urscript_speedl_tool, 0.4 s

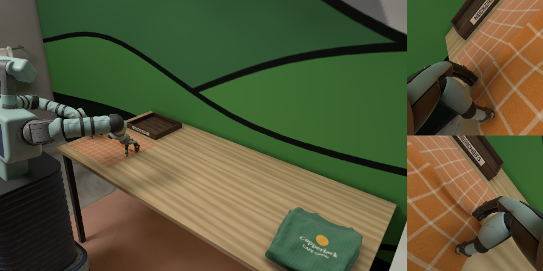R -407 1008 1723, 0 100 0, 60 0 80, 60, tips 13 3 105, 18 76 105, 4 76 105. L -680 1008 1934, 0 100 1, -60 1 -80, 60, tips 13 -3 104, 18 -76 105, 3 -75 105. Base. Camera 1020, 1 45 89, 100 -3 0

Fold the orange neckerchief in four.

speedl(in_tool([0.000, 0.001, 0.006, 0.00, 0.00, 0.00]), a=5) # right
rq_move(66) # right
set_thumb([0.000, 0.000, 0.000]) # right
set_index([0.000, 0.000, 0.000]) # right
set_middle([0.000, 0.000, 0.000]) # right
speedl(in_tool([0.001, 0.001, 0.005, 0.01, 0.00, 0.00]), a=5) # left
rq_move(63) # left
set_thumb([0.000, 0.000, 0.000]) # left
set_index([0.000, 0.000, 0.000]) # left
set_middle([0.000, 0.000, 0.000]) # left
set_base([0.000, 0.000, 0.000])
